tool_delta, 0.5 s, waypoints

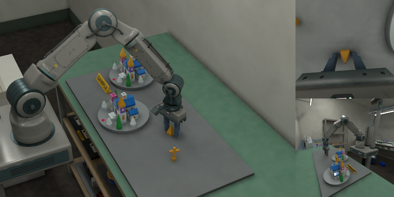R 95 1198 1351, 0 100 0, -69 0 73, 43. Base. Camera 2052, 0 61 79, 100 0 0

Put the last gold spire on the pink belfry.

R500501506500500500500 B500500500
